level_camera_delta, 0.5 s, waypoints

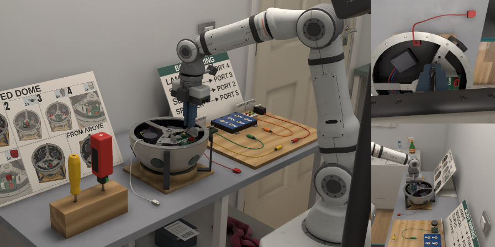R 30 636 1547, 0 100 1, 75 1 -66, 8. Base. Camera 795, 1 38 92, 100 -3 0

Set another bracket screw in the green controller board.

R500510499500500500492 B500500500
